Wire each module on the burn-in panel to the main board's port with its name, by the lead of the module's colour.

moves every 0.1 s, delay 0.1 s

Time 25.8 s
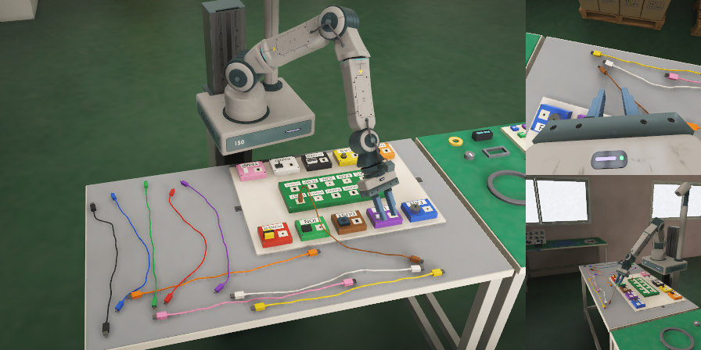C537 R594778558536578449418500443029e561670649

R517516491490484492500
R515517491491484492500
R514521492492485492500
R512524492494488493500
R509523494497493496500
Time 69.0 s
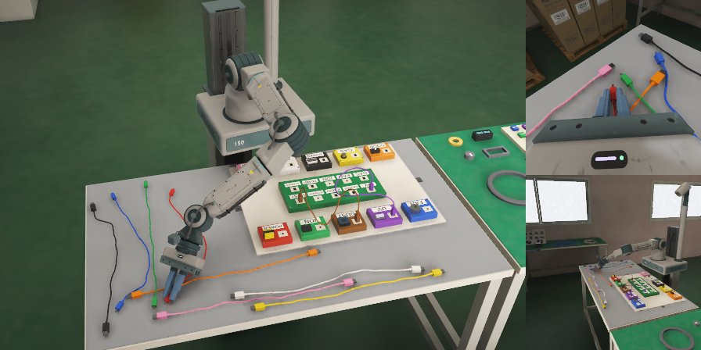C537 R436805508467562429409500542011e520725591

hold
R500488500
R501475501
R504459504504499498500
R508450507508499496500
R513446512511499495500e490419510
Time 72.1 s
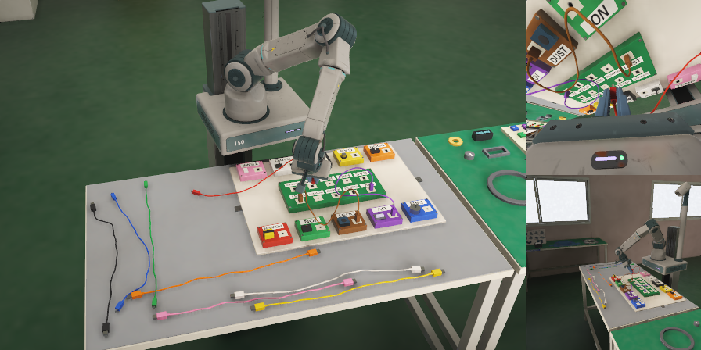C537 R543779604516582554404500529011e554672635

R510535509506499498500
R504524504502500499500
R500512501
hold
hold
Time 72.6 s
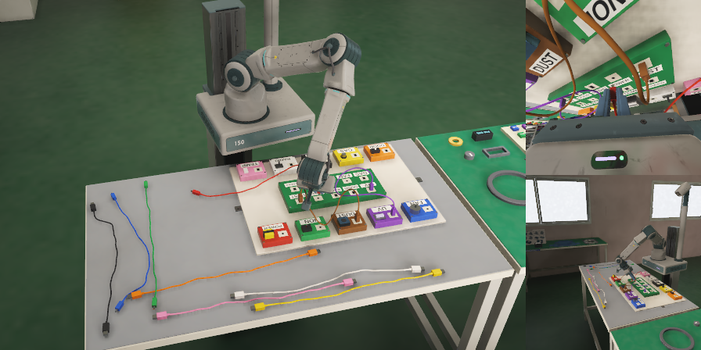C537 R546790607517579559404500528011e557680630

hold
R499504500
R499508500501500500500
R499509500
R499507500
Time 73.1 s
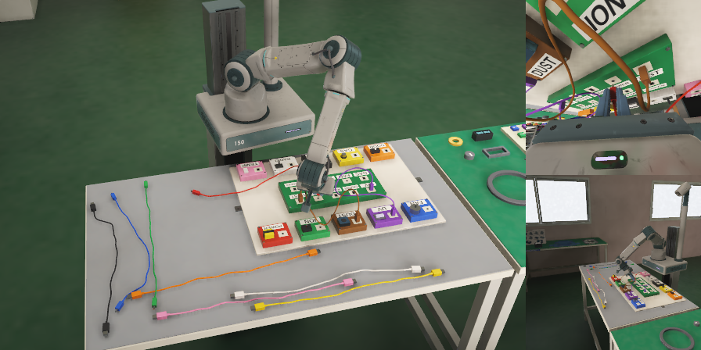C537 R546793607517579559404500528011e557682629

R499506500
R500505500
R500503500
hold
hold
R500504500
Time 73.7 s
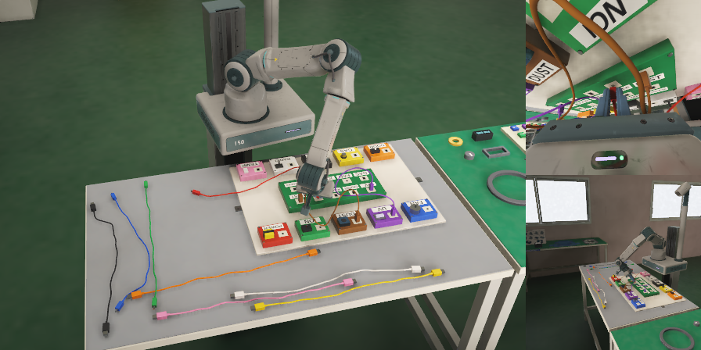C537 R545795607518578560404500528011e557684628

R500507500
R500509500
R500509500499500501500
R500508500
R500508500
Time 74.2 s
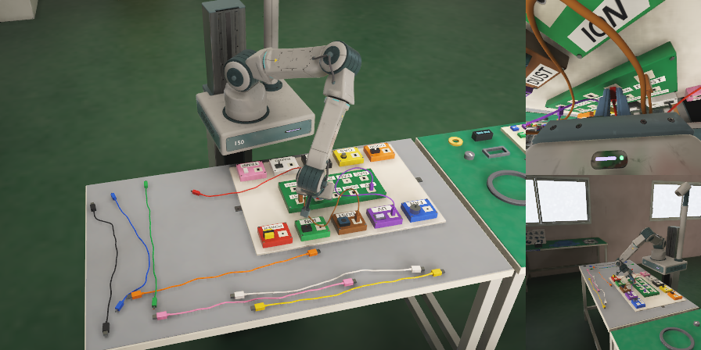C537 R545796607518578560404500528011e557685627

hold
hold
R500503500
R500499500
R500498500
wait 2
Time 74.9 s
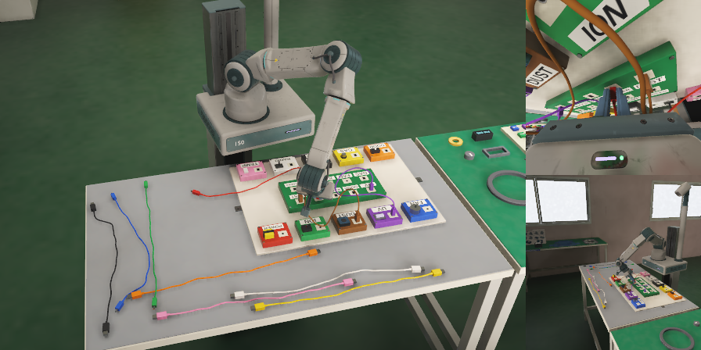C537 R545796607517579559404499528011e557684628

R500500500
hold
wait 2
R500500500500500500514
hold
hold
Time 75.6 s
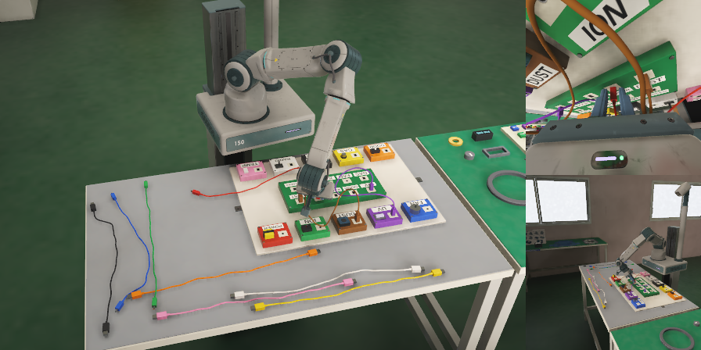C537 R546796607517579559404499528025e557685628

hold
R498496498
R496487491
R491476483
R483467475499502500500
R478466474496506501500
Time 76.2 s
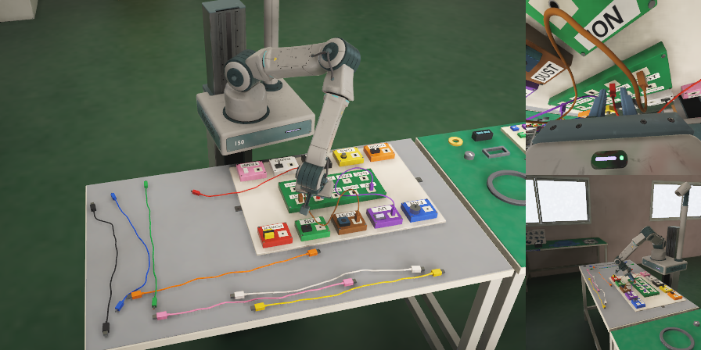C537 R543789602517579559404499528025e554680627

R476472478492511503500
R478480485489514504500e493479510
R478485489489515505500
R477487490489515506500
R475488491489516507500
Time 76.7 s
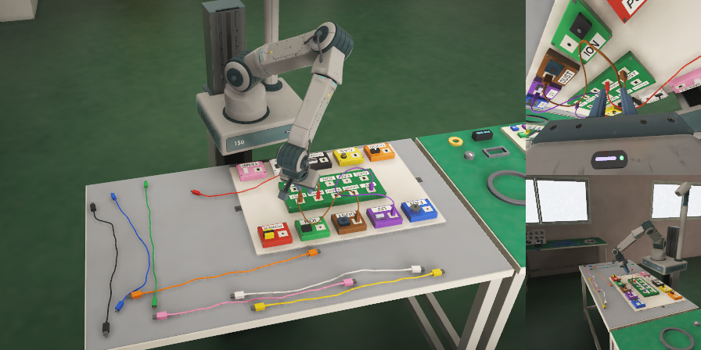C537 R531777593523588541412500548025e549669630

R474489493490516508500
R473491495490515508500
R472492496490515508500
R472494498491515509500e504494514
R472495500492516510500e507498514
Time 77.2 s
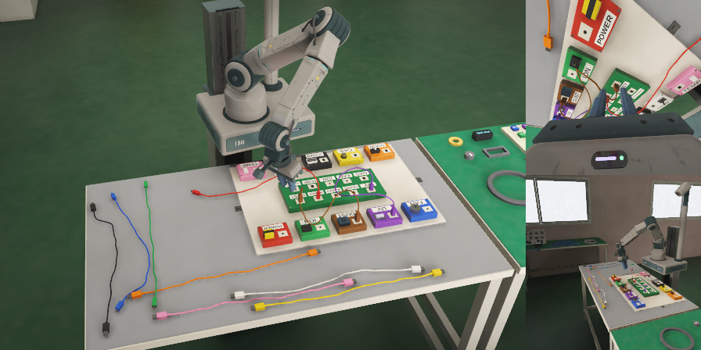C537 R517772590518597518429500571025e548662637

R472496501492516510500e508500513
R471496502492515510500
R471498504493515511500
R472499505494515512500
R473499506495516512500
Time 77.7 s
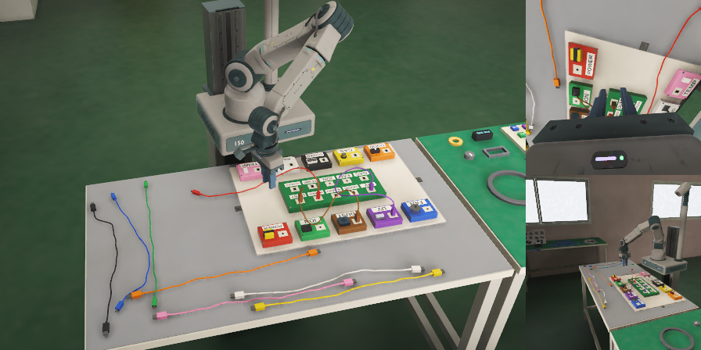C537 R503770591503600502452500588025e553663643

R472499507495516512500
R472500508495515512500
R472501508496515513500
R473501509497515513500
R474502510498516513500e519530501
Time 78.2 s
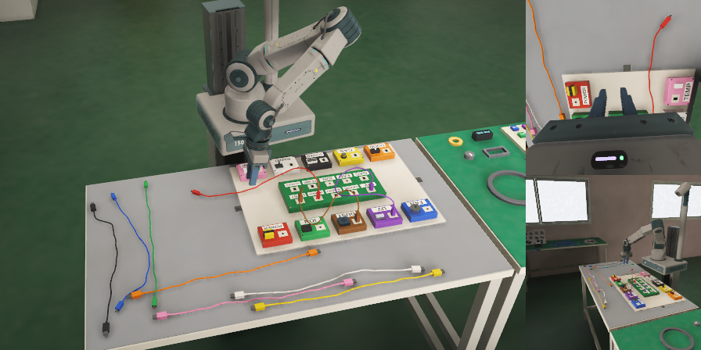C537 R488770595480598496478500598025e560672647

R474502510499516513500e519533499
R474503511499515513500e517536497
R474504511500515513500
R475506512501516513500
R476507512502516513500
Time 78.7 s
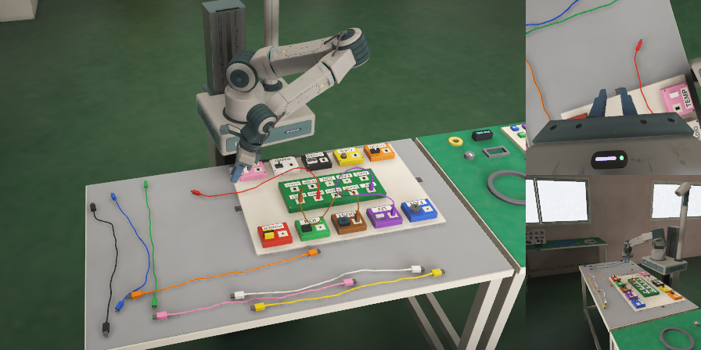C537 R476771600460592501503500600025e568686645

R476508513502515512500
R477509514502515512500
R478511514503515512500
R479513513504516512500
R481515513505516512500
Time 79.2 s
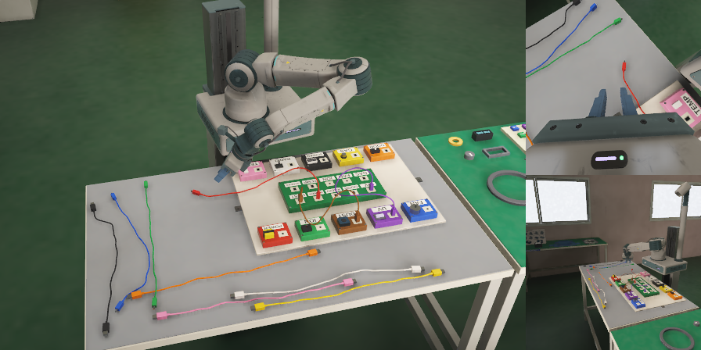C537 R463776607442579520533500594025e571711638

R482517513506515512500
R484519513506514511500
R485523513506514510500
R487525511505511507500
R491523509503506504500
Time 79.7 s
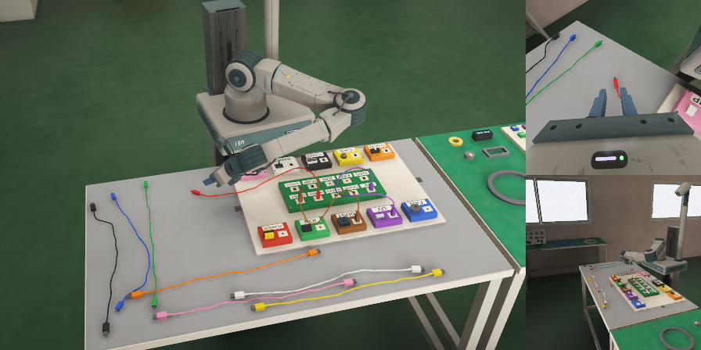C537 R454787614436563544557500582025e566734631

R495517506
R498509503
hold
hold
hold
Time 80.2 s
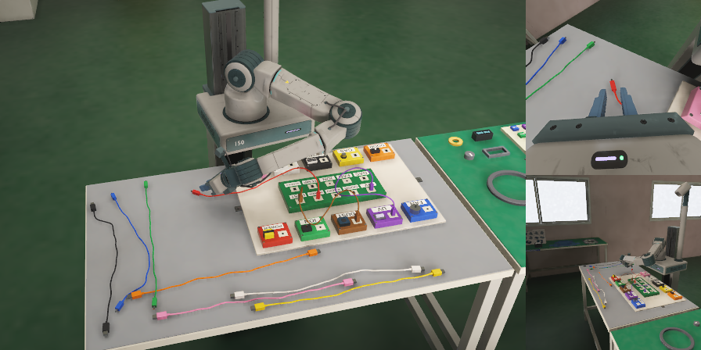C537 R452792616436561547559500581025e565737630

R492505505500496500500
R484511511500492500500
R479520515500489500500e500512504
R481525513500488500500
R488522509500491500500
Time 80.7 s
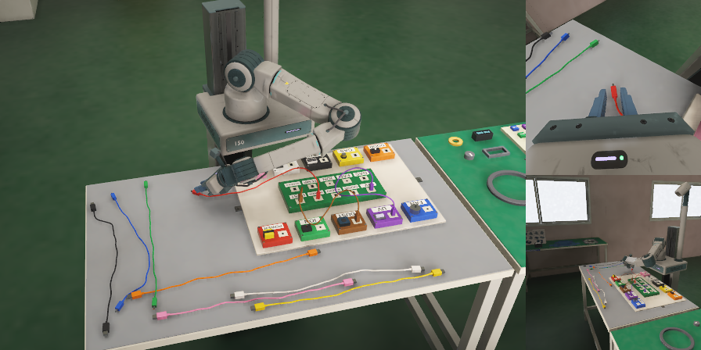C537 R445800621431561538548500588025e565741631

R495515504
R499507501
R500503500
hold
R500500500500500500475
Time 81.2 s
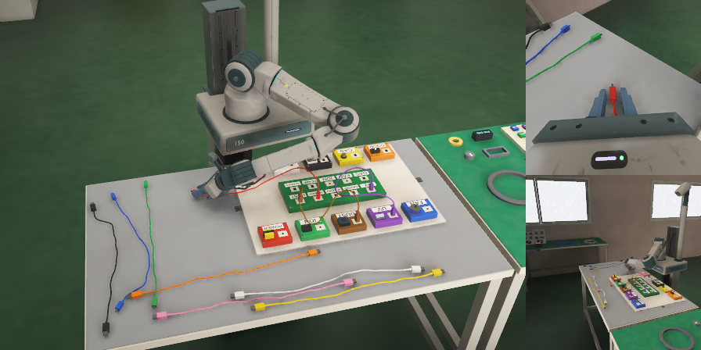C537 R444804622429561535544500590025e565743631

hold
hold
hold
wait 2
R503489498
R506477497500500499500
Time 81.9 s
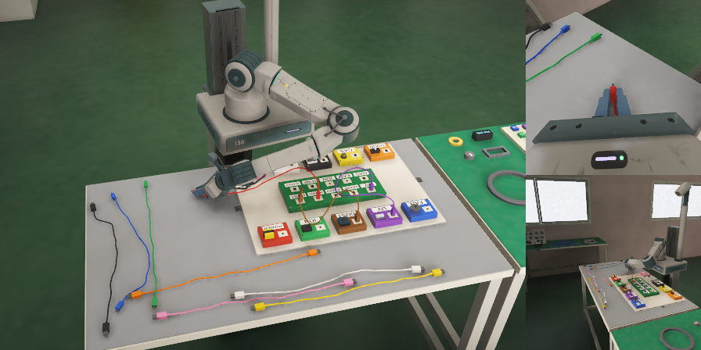C537 R444804622429561535544500590011e565743631

R510464494498499495500
R513456492496499491500
R516454489494499487500e503438494
R518457488492499484500e498435496
R521460485492498483500e495433500
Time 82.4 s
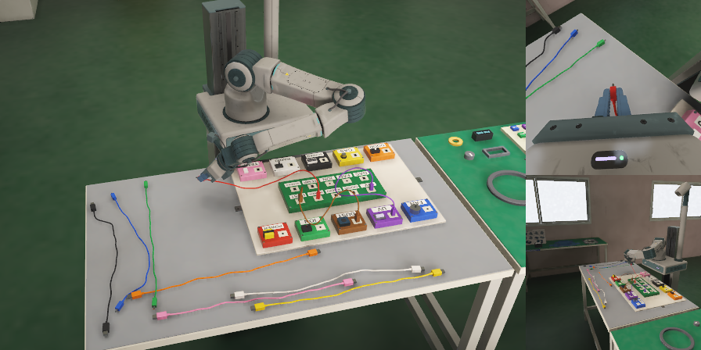C537 R452781617441576528542500591011e567715630

R524463483492498483500
R527466480492498483500
R529471478492498482500
R532476475493498482500
R534480473493498482500
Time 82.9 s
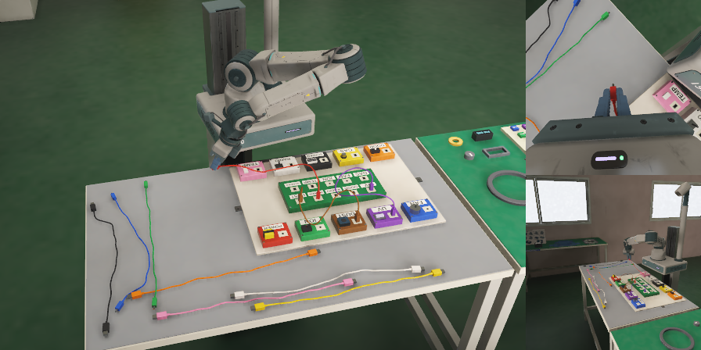C537 R466765607467593514539500592011e562685634

R536486471493498482500
R536490470492498482500e486471505
R536495469493498482500e485476501
R537498469493498482500e483478499
R538501469493498481500e482480495
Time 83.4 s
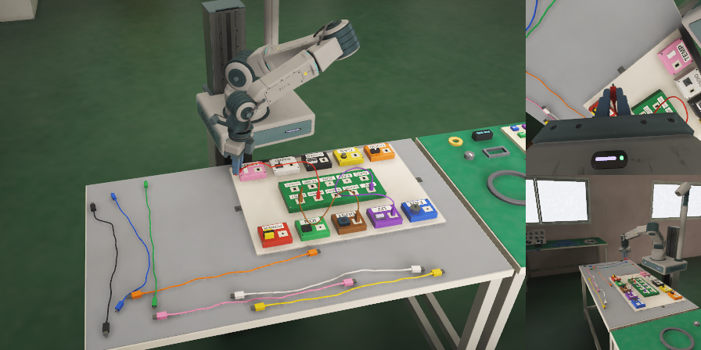C537 R485760591498600501536500593011e554671636

R537504469493498481500e482484491
R537508469493498481500e482489487
R536512470493498482500e483494484
R535517471493498482500e484501479
R533523473493498481500e484507473
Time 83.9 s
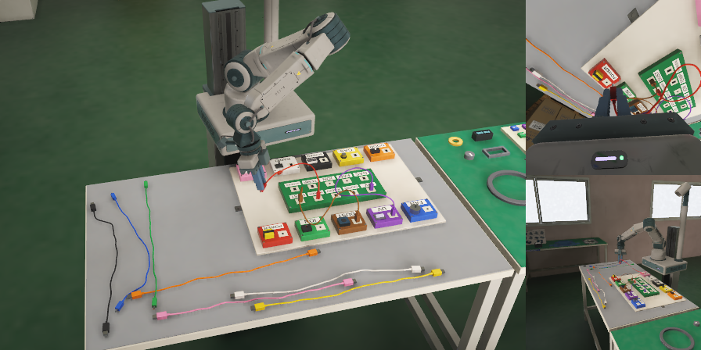C537 R502764577527596491532500595011e548666632

R529531476494498481500e483516467
R524537480494498482500e482523463
R517542486495498484500e483530462
R510542491496499487500e485533465
R504535496497500492500e490529475
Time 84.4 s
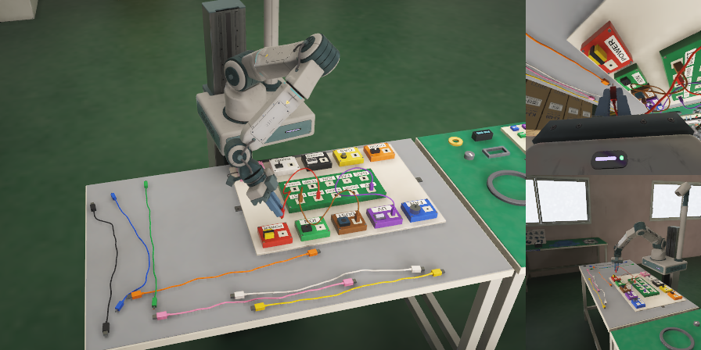C537 R515783566557580484528500596011e538678612

R501525499e496521486
R500513501
R500505501
hold
hold
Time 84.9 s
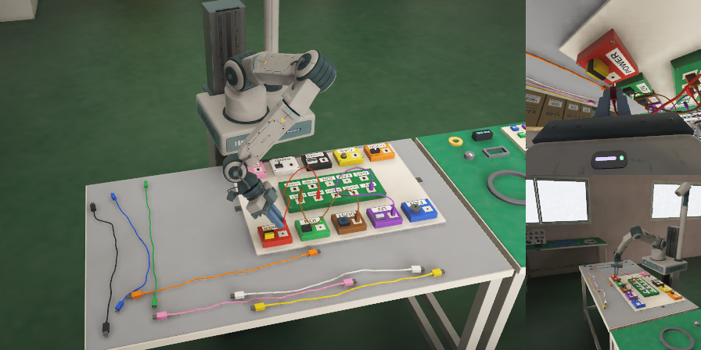C537 R516790566559579482528500596011e537684609

R499505501501500500500
R498509501
R498510500
R500507500
R500505500
R500505500
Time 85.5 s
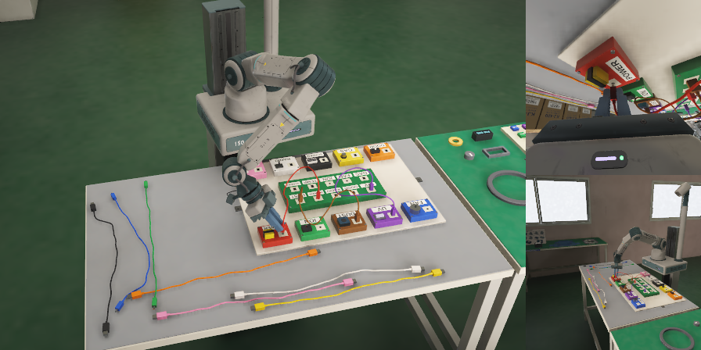C537 R515794566559579483528499596011e536686607

hold
hold
hold
R500506501
R500510501
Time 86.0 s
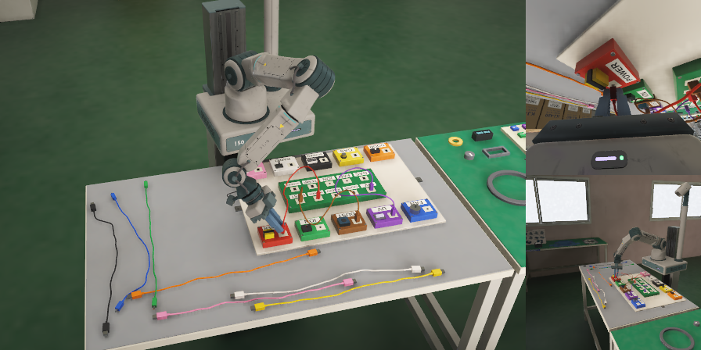C537 R515795566560578482529500596011e536687606

R500512501
R500512500
hold
hold
R500505500
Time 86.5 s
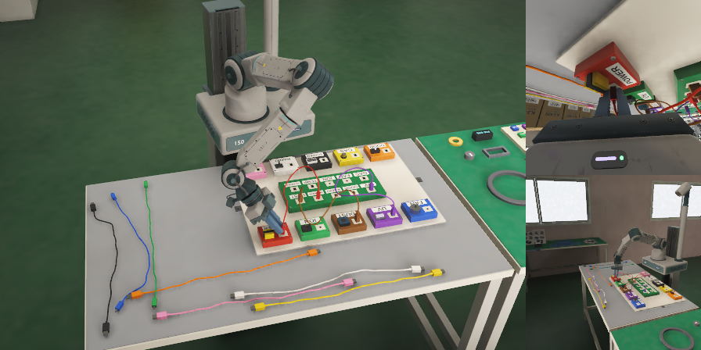C537 R515796566561577482528500596011e535688605

R500500501e504501503
R500499501
hold
hold
hold
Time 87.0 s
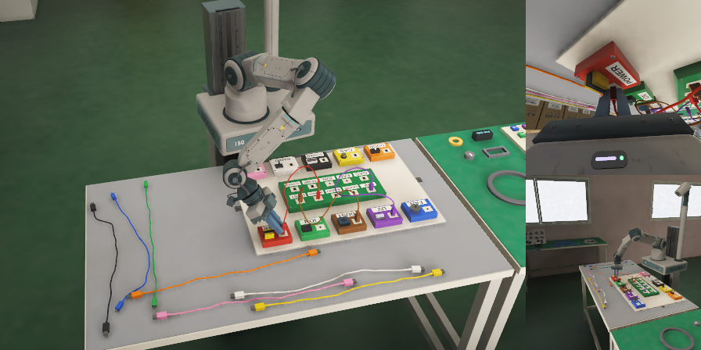C537 R515796566559579483529500596011e536688606

R500498500
hold
hold
R500500500
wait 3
R500500500500500500514
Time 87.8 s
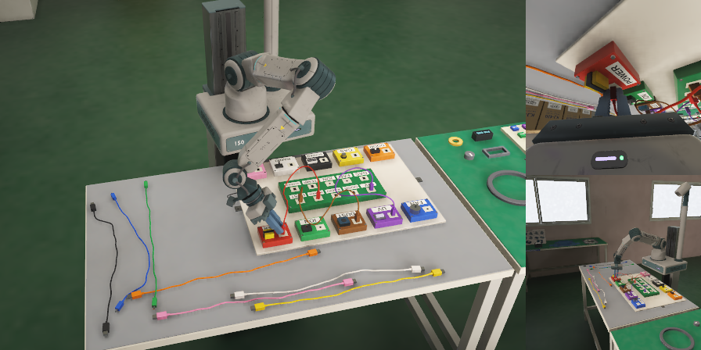C537 R515796566559579483528500596011e536688606

hold
hold
hold
R497496501
R490487503
R480477503500499500500
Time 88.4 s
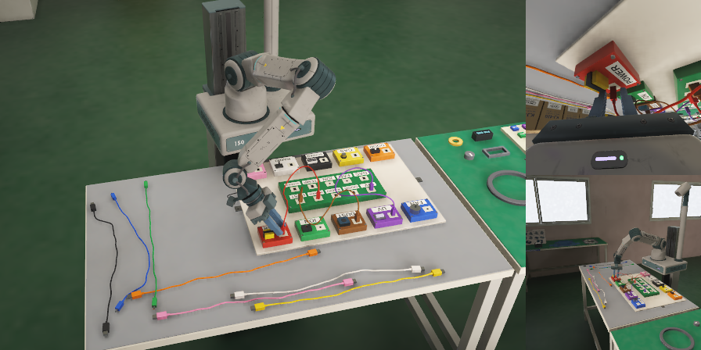C537 R514795567559579483528500596025e536686606

R469469501501497501500e484483498
R463467499501495504500e486485499
R467473497502490508500
R473481495502486511500
R475486493502484513500
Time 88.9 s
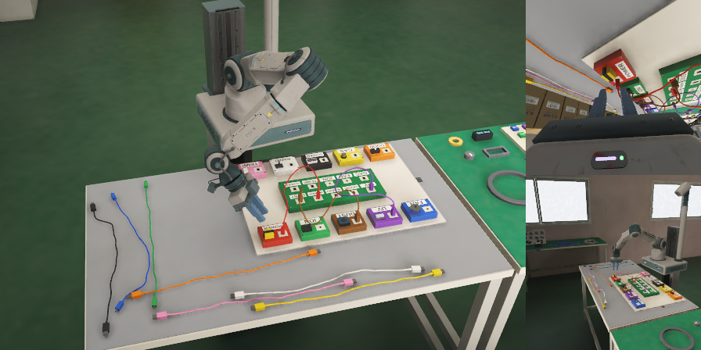C537 R499780566554583490518500598025e530680606

R475487492501484513500
R475488491501484513500
R475490490500485513500e504508498
R475492488499485513500
R475492488498484513500
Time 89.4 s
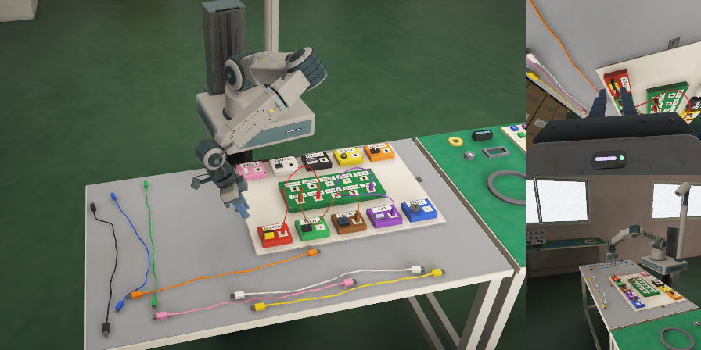C537 R486774562534594504490499600025e531682605

R474493487497484513500
R475494486496485513500
R475496485496485512500
R476497485495485512500
R475497485494484512500e503509498
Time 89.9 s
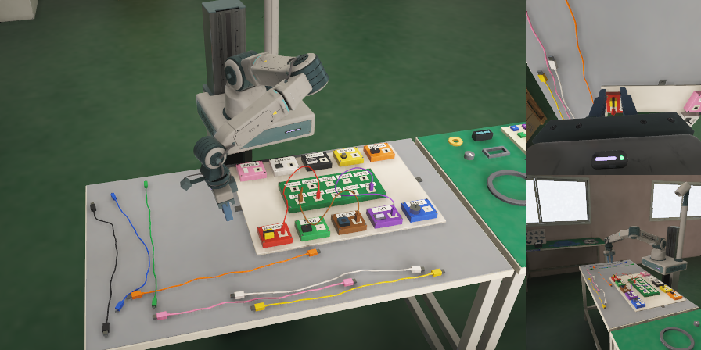C537 R473771555511599505463499593025e531685604

R476497484494484512500
R477499484493485511500
R476499483492485511500
R476499484492485510500
R477499484492484510500
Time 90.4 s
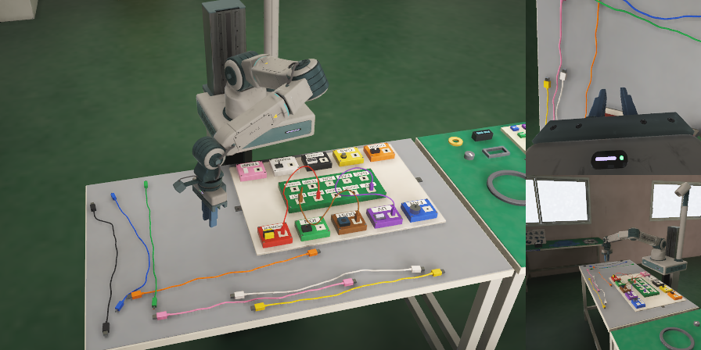C537 R461770546491599493439500579025e531688603

R477501483491484510500
R477501483490485509500
R477501483490485508500e493500496
R477502484489485508500
R477504484489485508500
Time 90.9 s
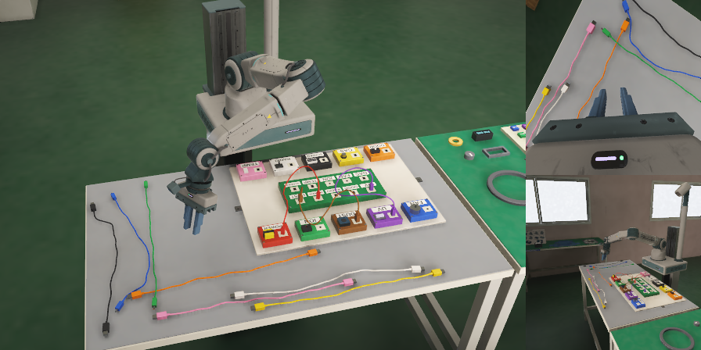C537 R449771538481594473419500559025e528687601

R478504483489484507500
R478506483489484506500
R479507483488484505500e479504489
R480509483487484505500e479512487
R481511483487484504500e478518485
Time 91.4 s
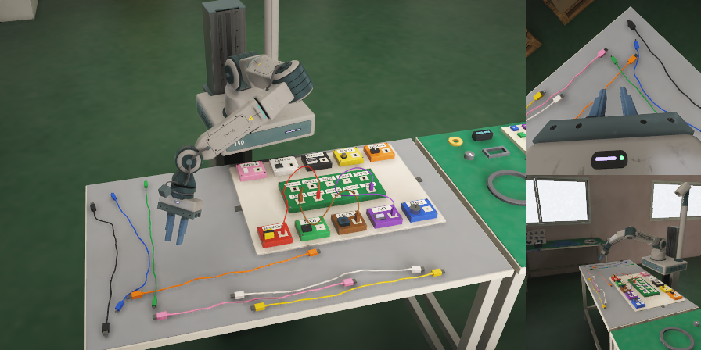C537 R438774529482584450406500534025e517688596

R482513483487484503500
R483515483487484503500
R485518484487484502500
R488521485487485501500
R491525486488486500500
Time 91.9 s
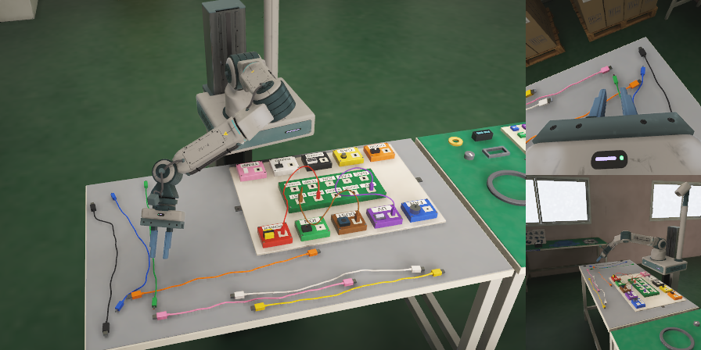C537 R429782520495570429400500507025e503701588

R494526488491489500500
R497523490495494500500
R499517493
R500509497
hold
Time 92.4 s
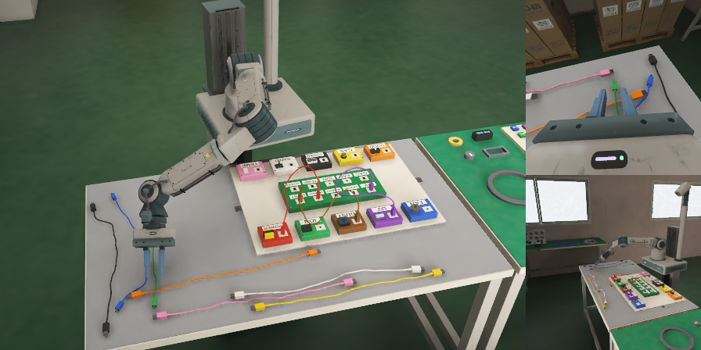C537 R426793515505562421400500494025e495712586

hold
R501505490500500500496
R502511479
R502520474
R501525476
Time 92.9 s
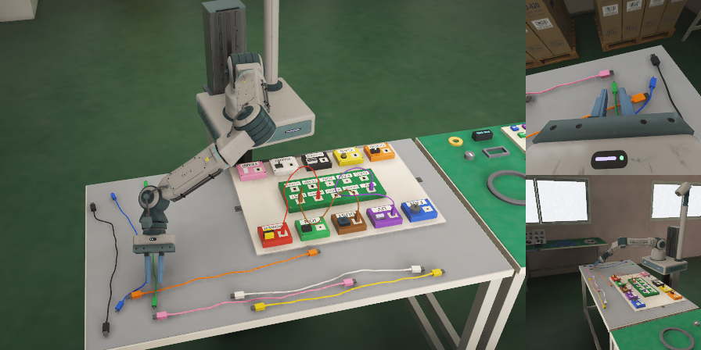C537 R427796510505562422400500494021e493716585

R500523484
R500515493500501500500
R500506499
hold
hold
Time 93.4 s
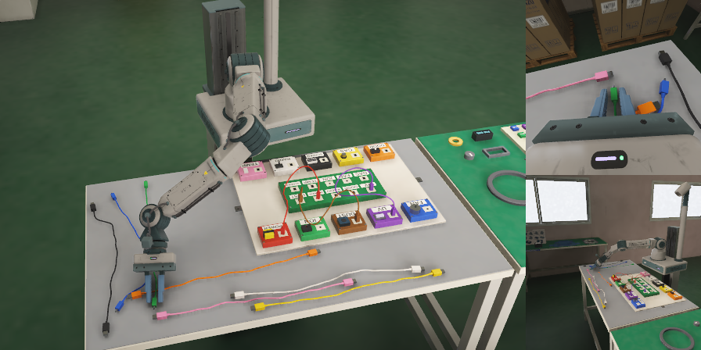C537 R427805504505562422400500495021e491722585

R500500500500500500479
hold
hold
hold
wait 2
R500489501
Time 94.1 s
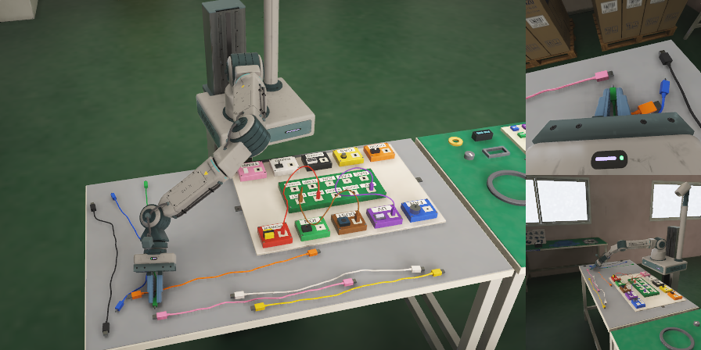C537 R427805504505562422400500495011e491722585

R501476501501500500500
R504461502504502500500
R509452504508504500500e523462505
R515449508512506500500
R520452512515508500500
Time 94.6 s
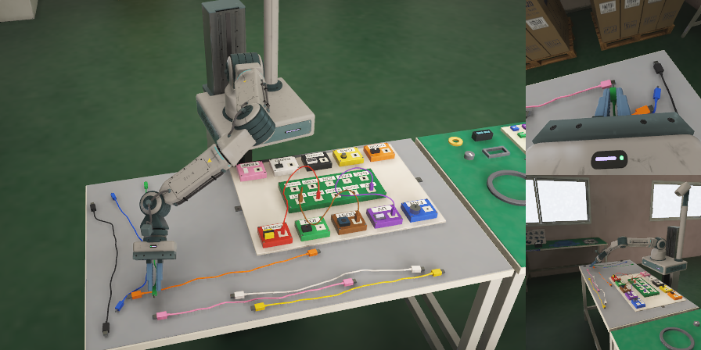C537 R429791505502566425400501497011e496710586

R527458516516509500500
R534464519517509499500
R541472523517509498500e540474520
R545479526517509498500e541483520
R548487528517509497500e541490520
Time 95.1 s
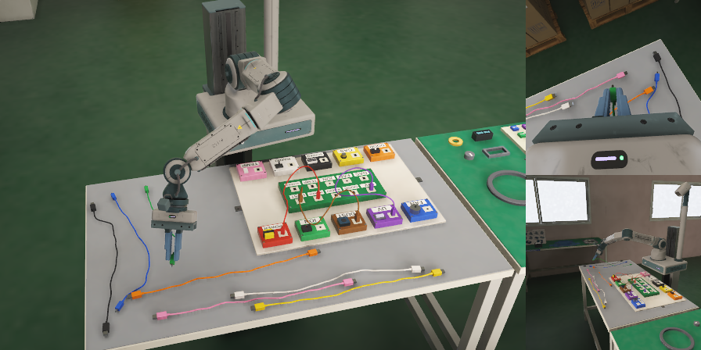C537 R446769515493585448401501514011e519689596

R550493528518509497500
R550498529518509496500
R551501529517509495500
R551501530517509495500e527503516
R551502530517509494500e525505515
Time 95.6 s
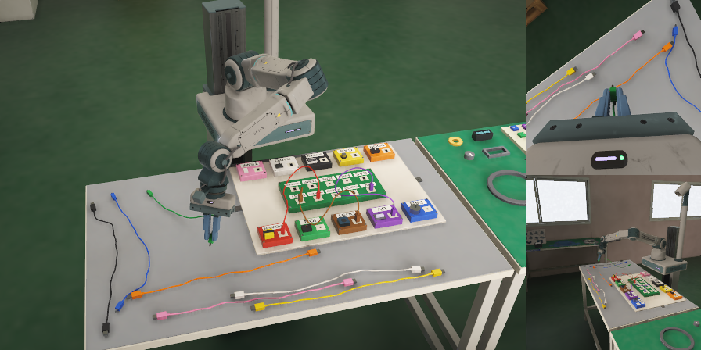C537 R471766529493597476405501530011e535687606

R551502529517509494500
R551502529517509493500
R551502530517509492500
R552502530516509491500
R552501530516509491500e512499511
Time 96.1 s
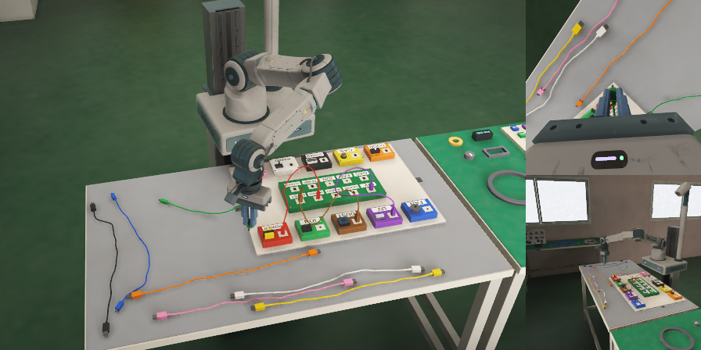C537 R497767545503600506411500545011e544687613

R551501530516509491500e511500510
R551504530515509491500e509499509
R551506530515509490500e508499508
R550510530514509489500e507500507
R548514528514509489500e506504504
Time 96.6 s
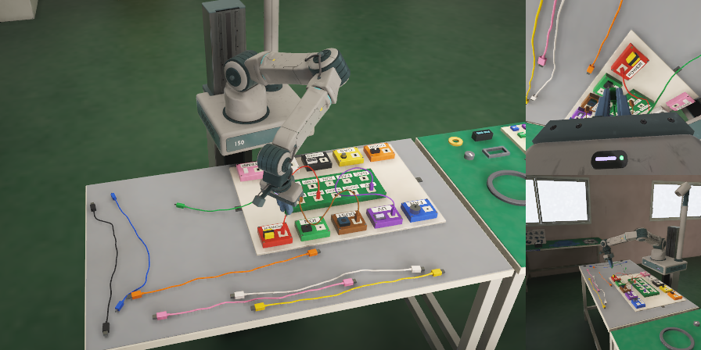C537 R523768560521593529420500559011e549686618

R545522526513509488500e505509501
R540530523513509489500
R530537518511508490500
R520539512508506492500
R510533506504504495500
